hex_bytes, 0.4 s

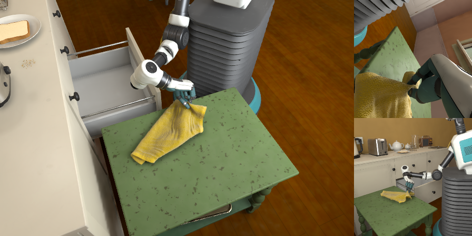R 50 774 658, 35 87 -36, 90 -21 37, 0, tips 8 35 125, 17 48 125, 6 45 63, -10 43 56, -22 42 51. Camera 1383, 0 80 60, 100 0 0

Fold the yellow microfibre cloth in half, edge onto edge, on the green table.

93482F95A84C86671AFFF800800800800800800800800800800800800800800800
